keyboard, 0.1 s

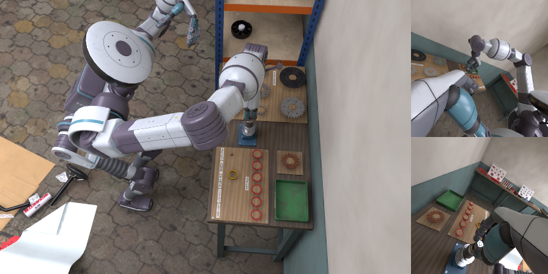R 155 1356 844, 1 100 0, -22 1 -97, 10, tips 21 39 153, 34 71 155, 9 68 154. L -150 1190 1128, -52 32 -80, -86 -19 48, 119, tips 21 14 152, 30 -130 154, 6 -130 154. Base. Camera 2341, -2 88 48, 100 2 0

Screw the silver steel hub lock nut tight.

R> d1 q7 z2 thumb 0 -2 0 index 0 2 0 middle 0 2 0
